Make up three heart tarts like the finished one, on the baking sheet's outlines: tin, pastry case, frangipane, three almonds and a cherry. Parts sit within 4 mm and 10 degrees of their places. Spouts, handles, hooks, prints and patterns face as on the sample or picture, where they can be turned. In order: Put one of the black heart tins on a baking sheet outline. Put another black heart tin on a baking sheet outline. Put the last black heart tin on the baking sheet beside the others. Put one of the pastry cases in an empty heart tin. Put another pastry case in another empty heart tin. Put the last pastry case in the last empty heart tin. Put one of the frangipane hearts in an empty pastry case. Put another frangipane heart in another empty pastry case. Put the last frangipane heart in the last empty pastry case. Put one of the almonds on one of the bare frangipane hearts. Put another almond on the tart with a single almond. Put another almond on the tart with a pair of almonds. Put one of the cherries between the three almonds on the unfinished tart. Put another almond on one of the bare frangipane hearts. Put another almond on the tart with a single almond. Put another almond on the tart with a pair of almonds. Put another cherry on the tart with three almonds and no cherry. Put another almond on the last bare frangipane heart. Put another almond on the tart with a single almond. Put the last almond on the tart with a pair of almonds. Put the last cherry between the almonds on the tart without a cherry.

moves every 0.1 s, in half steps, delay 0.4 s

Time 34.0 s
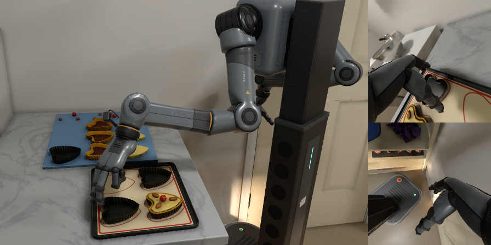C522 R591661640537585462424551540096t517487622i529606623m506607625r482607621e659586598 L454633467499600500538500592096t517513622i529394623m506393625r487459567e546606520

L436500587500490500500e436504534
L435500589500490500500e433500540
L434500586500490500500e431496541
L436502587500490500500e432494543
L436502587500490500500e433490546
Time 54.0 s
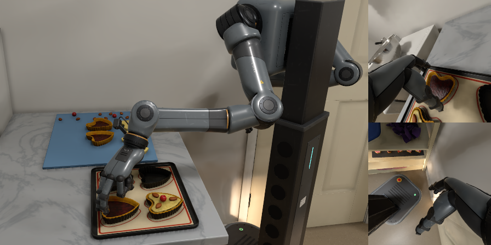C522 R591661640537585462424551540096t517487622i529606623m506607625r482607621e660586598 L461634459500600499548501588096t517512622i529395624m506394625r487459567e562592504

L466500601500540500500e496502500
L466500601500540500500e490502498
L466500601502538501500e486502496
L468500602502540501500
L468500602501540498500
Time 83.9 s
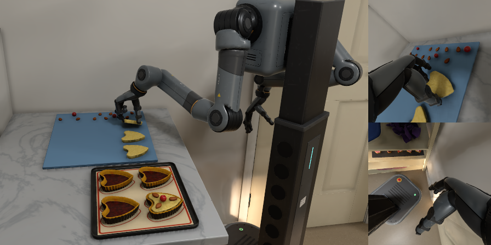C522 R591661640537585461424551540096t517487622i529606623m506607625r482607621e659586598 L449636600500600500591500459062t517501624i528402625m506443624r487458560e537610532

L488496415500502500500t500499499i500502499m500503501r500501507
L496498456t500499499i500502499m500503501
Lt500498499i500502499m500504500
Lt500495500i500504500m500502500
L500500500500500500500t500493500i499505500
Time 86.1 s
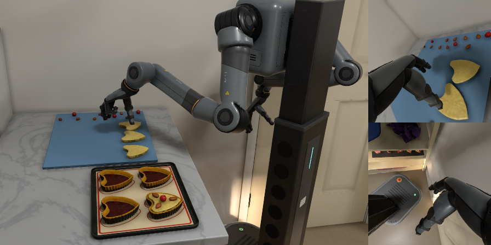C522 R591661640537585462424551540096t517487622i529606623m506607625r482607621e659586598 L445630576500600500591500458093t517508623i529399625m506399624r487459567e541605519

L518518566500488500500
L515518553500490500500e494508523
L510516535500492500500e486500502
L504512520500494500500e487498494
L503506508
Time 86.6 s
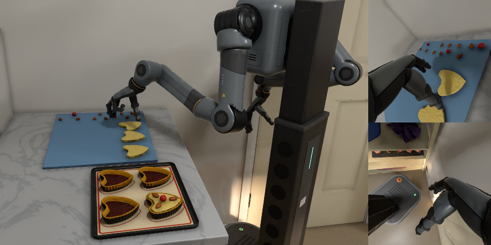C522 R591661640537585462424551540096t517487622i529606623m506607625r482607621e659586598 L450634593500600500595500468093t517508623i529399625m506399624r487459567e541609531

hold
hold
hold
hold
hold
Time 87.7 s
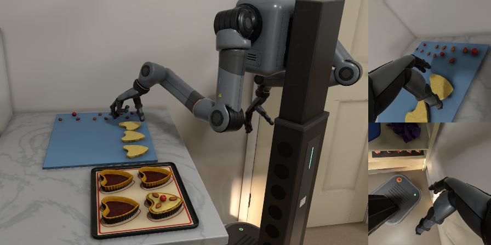C522 R591661640537585462424551540096t517487622i529606623m506607625r482607621e659586598 L451638598500600500596500473093t517508623i529399625m506399624r487459567e539610531

L500508500
hold
hold
Lt500497500i500503500m500503500
Lt500494500i500505500m500505500
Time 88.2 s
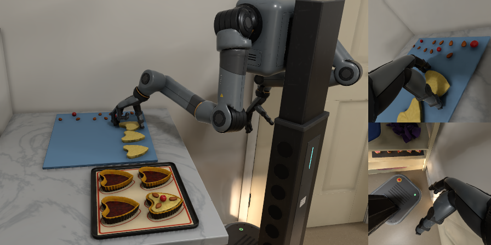C522 R591661640537585462424551540096t517487622i529606623m506607625r482607621e659586598 L451645598500600500596500472093t517508623i529399625m506399624r487459567e541609530

Lm500505500
Lt500496500i500504500m500505500
Lt500495500i500505500m500505500
Lt500495500m500505500
Lt500499500i500499500m500505500
Lt500497500i500501500m500501500
Lt500493501i500503500m500502500r500500498
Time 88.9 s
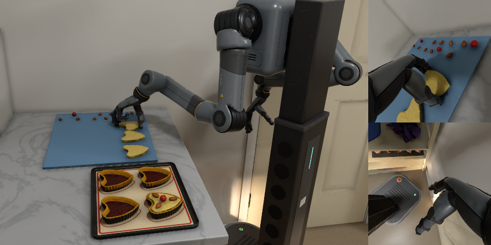C522 R591661640537585462424551540096t517487622i529606623m506607625r482607621e659586598 L451644598500600500596500473081t517502624i528404625m506404624r487459567e541609530

Lm500501500r500500497
Li500503500m500503500
Lr500500497
Lr500500497
Li500504501
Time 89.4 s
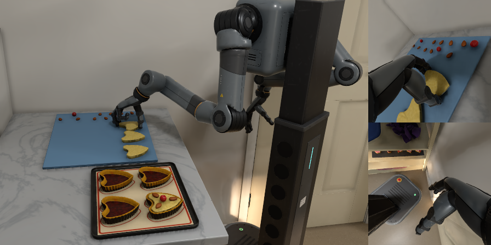C522 R591661640537585462424551540096t517487622i529606623m506607625r482607621e659586598 L451645598500600500596500473076t517500623i528406625m506408624r487459566e541609530

Lr500499498
hold
L502490501
L500476500
L500456496
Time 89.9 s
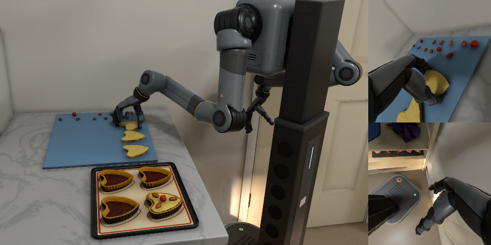C522 R591661640537585462424551540096t517487622i529606623m506607625r482607621e659586598 L451645598500600500596500473074t517498624i528407625m506408624r487459561e541609530

L499442484
L500446452498502499500
L503460418499504497500
L501474397500506500500
L502488391500510500500
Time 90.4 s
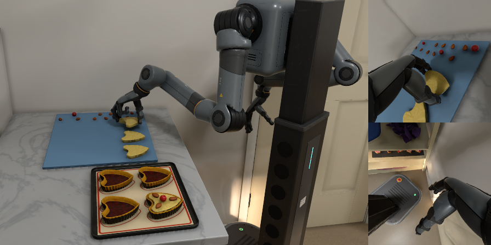C522 R591661640537585461424551540096t517487622i529606623m506607625r482607621e659586598 L451636596499600500596501473073t517498624i528407625m506409624r487458560e540609530

L501496393500512500500
L501498393500514500500
L501500393500516500500
L501500393500516500500
L502498391500516500500
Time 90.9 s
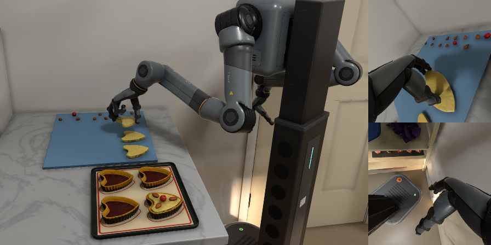C522 R591661640537585462424551540096t517487622i529606623m506607625r482607621e659586598 L452630570500600500594500466073t517498624i528408625m506409624r487458560e548602514

L502498391500518500500
L502498391500518500500
L501498393500516500500
L500500394500516500500
L501502393500516500500
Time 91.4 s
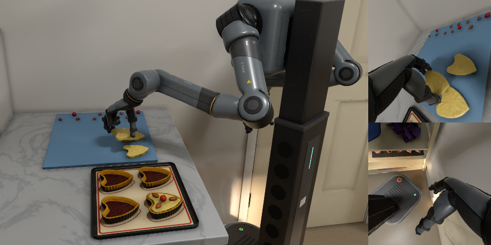C522 R591661640537585461424551540096t517487622i529606623m506607625r482607621e659586598 L452630544500600500588500452073t517498624i528408625m506409624r487458560e555591501

L501502393500516500500e499492493
L502506395500514500500e495506502
L503512411500510500500e490500498
L501516430498508499500
L501518454498506499500
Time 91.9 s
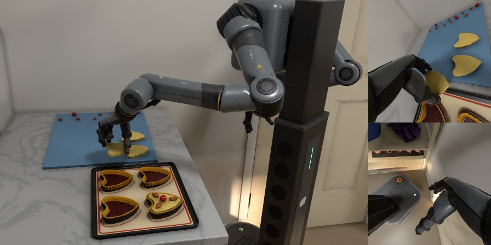C522 R591661640537585461424551540096t517487622i529606623m506607625r482607621e659586598 L452630515500600500579500439072t517498624i528408625m506409624r487458560e559577490

L501516478
L502512492
hold
hold
L500498500500502500500
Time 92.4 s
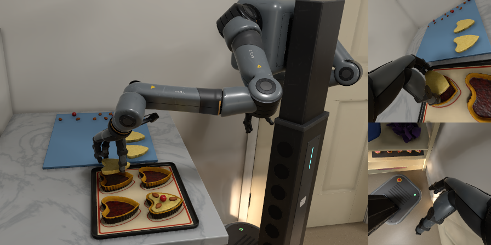C522 R591661640537585462424551540096t517487622i529606623m506607625r482607621e660586598 L453635495500600500574500433072t517497624i528408625m506409624r487458560e556578490

hold
hold
hold
L501508503
L501516503
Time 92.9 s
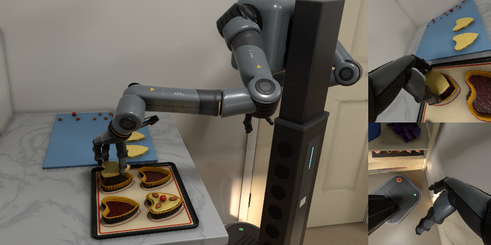C522 R591661640537585462424551540096t517487622i529606623m506607625r482607621e659586598 L453635495500600500573500432072t517497624i528408625m506409624r487458560e556578490

L499524502
L499526502
L499522502
L500512500
hold
hold
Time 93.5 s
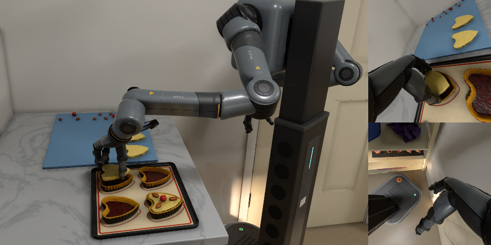C522 R591661640537585462424551540096t517487622i529606623m506607625r482607621e659586598 L453640495500600500573500432072t517497624i528408625m506409624r487458560e555579491

hold
L500498500
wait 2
Lt501497500i500501500r500500499
Lt500499500m500501500r500500499
Lt500501500i500499500m500499500r500500501
Lt500502500i500499500m500498500r500500501
Lt500502500i500498500m500497500
Lt500503500i500497500m500497500
Lt500505500i500495500m500493500r500501502
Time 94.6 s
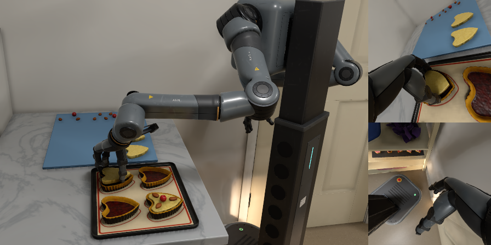C522 R591661640537585462424551540096t517487622i529606623m506607625r482607621e659586598 L453641495500600500573500432072t517497624i528408625m506409624r487458560e555580491

Lt500505500r500501504
Lm500496500r500501505
hold
Lr500500502
Lr500500501
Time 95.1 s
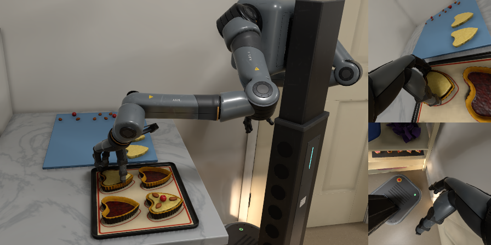C522 R591661640537585462424551540096t517487622i529606623m506607625r482607621e659586598 L453641495500600500573500432083t517503624i528402625m506403625r487459562e555580491

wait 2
L500490500t500503500i500497500m500497500
L501480503
L501466512m500498500
L503460528
L501468560501504498500
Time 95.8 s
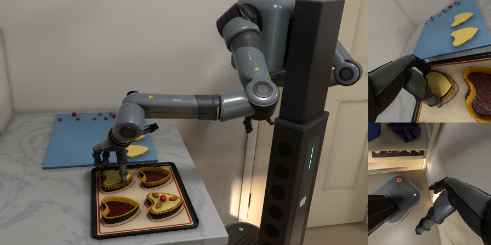C522 R591661640537585462424551540096t517487622i529606623m506607625r482607621e659586598 L452641495500600500573500432089t516506624i528400625m506400625r487460566e555579491

L502482587501506498500
L501492602500510500500
L503498603500514500500
L503500603502518501500
L502500605502520501500
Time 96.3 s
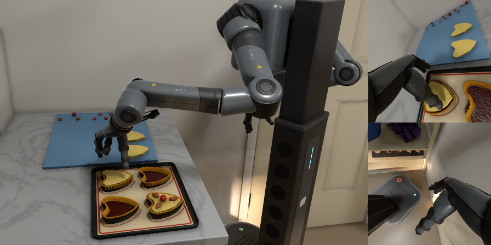C522 R591661640537585462424551540096t517487622i529606623m506607625r482607621e659586598 L453633504500600500572500431093t516508623i529398625m506398625r487460566e557578490

L501500602500520500500
L503500603500522500500
L503500603501522498500
L503502603503520499500
L501504602502520501500
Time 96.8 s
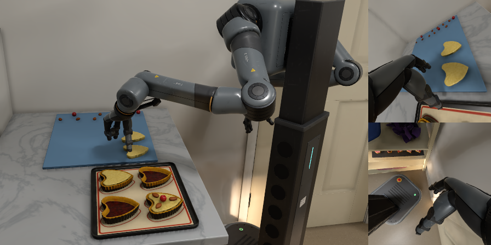C522 R591661640537585462424551540096t517487622i529606623m506607625r482607621e659586598 L454632535500600499560500420093t516508623i529398625m506398625r487460566e552581492

L501506598500518500500
L503510585500516500500
L502514567502512501500
L500516542502508501500
L501514522500506500500
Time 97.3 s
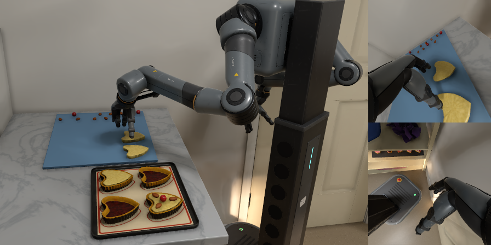C522 R591661640537585462424551540096t517487622i529606623m506607625r482607621e660586598 L454633560500600500545500411093t516508623i529398625m506398625r487460566e542585494

L501508507
hold
hold
L500500500
hold
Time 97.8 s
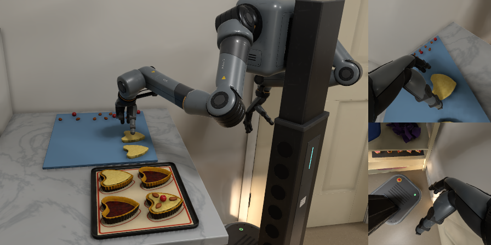C522 R591661640537585462424551540096t517487622i529606623m506607625r482607621e660586598 L454636573500600499537499407093t516508623i529398625m506398625r487460566e533589498

hold
L500508500
L500518500
L503530499
L503536499
L500530500
L500518500
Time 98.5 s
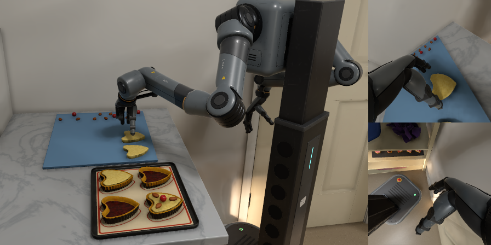C522 R591661640537585462424551540096t517487622i529606623m506607625r482607621e659586598 L454638573500600500537499407093t516508623i529398625m506398625r487460566e534589498

L500508500
hold
hold
Lt500496500i500502500m500503500
Lt500494500i500504500m500505500
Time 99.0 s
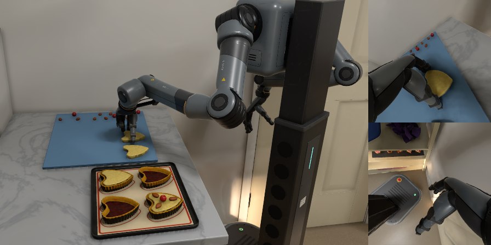C522 R591661640537585462424551540096t517487622i529606623m506607625r482607621e659586598 L455645573500600500537499407093t516508623i529398625m506398625r487460566e534591499

Lt500494500i500504500m500505500
Lt500495500i500503499m500505500
Lt500495500i500503500m500505500
Lt500494500i500504500m500505500
Lt500499500i500505500m500505500
Lt500497500i500501500m500501500
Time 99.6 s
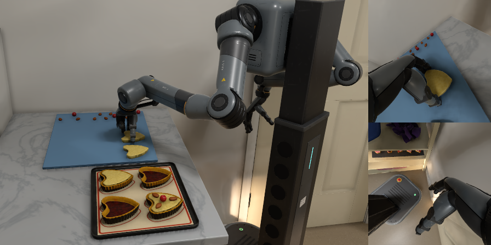C522 R591661640537585462424551540096t517487622i529606623m506607625r482607621e659586598 L455645573500600500537500407081t517501623i528404625m506404625r487460566e534591499

Lt500493501i500501500m500501500r500500498
Lr500500497
Lt501492501i500503501m500503500
Lt501494500i500504501r500500497
Lr500500497
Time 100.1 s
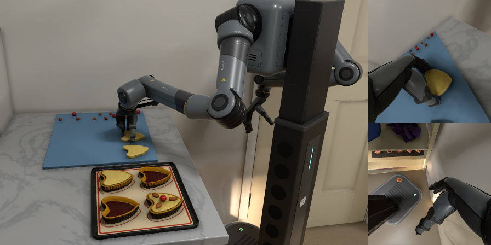C522 R591661640537585462424551540096t517487622i529606623m506607625r482607621e659586598 L455645573500600500537500407076t517499623i528406625m506407625r487460566e534591499

L500498500t500495500
L500490500
L500478500r500499499
L500456496
L501440483e506486487
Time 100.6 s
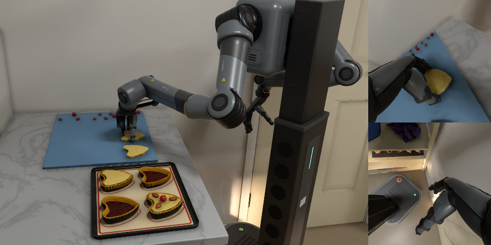C522 R591661640537585462424551540096t517487622i529606623m506607625r482607621e659586598 L455645573500600500537500407073t517497624i528405625m506408625r487460561e534591499

L503444451500498500500
L505458418
L505476399501496498500
L504490392501496498500
L504498392500494500500
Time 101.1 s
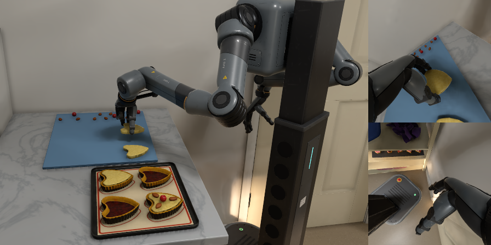C522 R591661640537585461424551540096t517487622i529606623m506607625r482607621e659585598 L455634568500600499537500407072t517496624i528406625m506408625r487459560e536587496

L504498392500494500500
L506500392500492500500
L506500391500492500500
L505500390498492499500
L504500392498492499500
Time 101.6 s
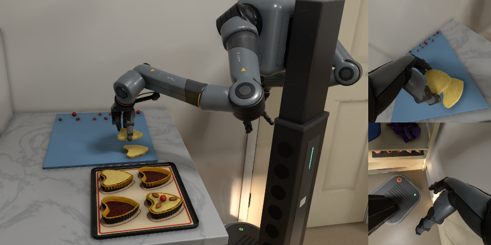C522 R591661640537585461424551540096t517487622i529606623m506607625r482607621e659585598 L456630539500600500541500409072t517496624i528406625m506408625r487459560e548579490

L506500392498492499500
L506498392500492500500
L504498392500490500500
L505500390498490499500
L504500392498492499500
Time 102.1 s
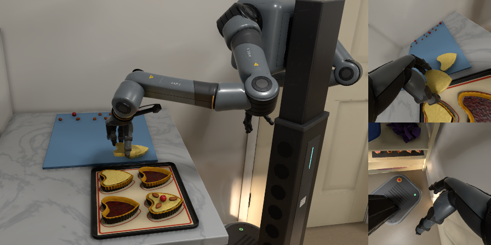C522 R591661640537585462424551540096t517487622i529606623m506607625r482607621e659585598 L458630510500600500548500412071t517496624i528406625m506409625r487459560e555575488

L506500392498492499500
L506504392
L504506396499494502500
L503512411
L503516427498496499500
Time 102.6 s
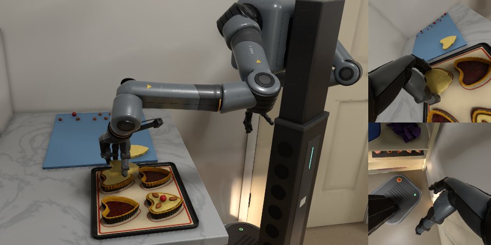C522 R591661640537585461424551540096t517487622i529606623m506607625r482607621e659585598 L459630481500600500555500416071t517495624i528407625m506409625r487459560e553573486

L501518454
L502518477498498499500
hold
L501502498
hold
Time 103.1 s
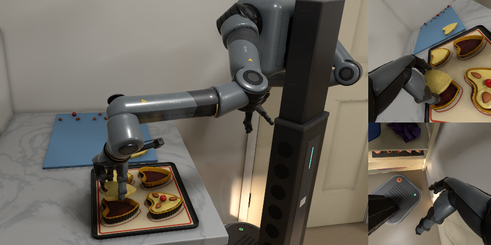C522 R591661640537585462424551540096t517487622i529606623m506607625r482607621e659585598 L460634459500600501558501419071t517495624i528407625m506409625r487459560e543571485

hold
hold
L499506502
L499514502500502500500
L499522502
L497524501
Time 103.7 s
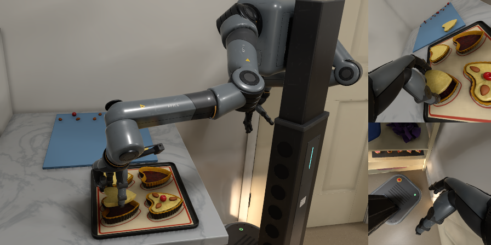C522 R591661640537585462424551540096t517487622i529606623m506607625r482607621e659585598 L460636458500600500558500419071t517495624i528407625m506409625r487459560e542572485

L500520500
L501512498
L500506500
hold
hold
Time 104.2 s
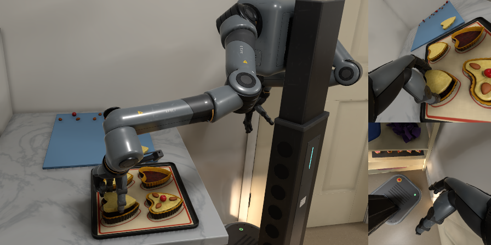C522 R591661640537585462424551540096t517487622i529606623m506607625r482607621e659585598 L460640458500600500558500418071t517495624i528407625m506409625r487459560e541573486

Lm500502500
Lt500499500i500501500m500501500
Lt500501500i500499500m500499500
Lt500502500i500498500m500498500
Lt500502500i500498500m500497500
Lt500503500i500497500m500497500
Lt500507500i501494500m500493500r500500501
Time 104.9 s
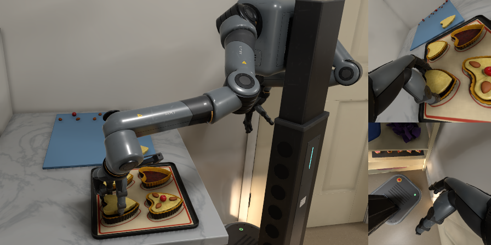C522 R591661640537585462424551540096t517487622i529606623m506607625r482607621e659585598 L460642458500600500558500418071t517496624i528407625m506409624r487459560e540574486

Lt500508500m500492500r500501504
Li500499500m500495500r500501505
Li500502500m500499500r500501504
Lr500500503
Li500501499m500501500
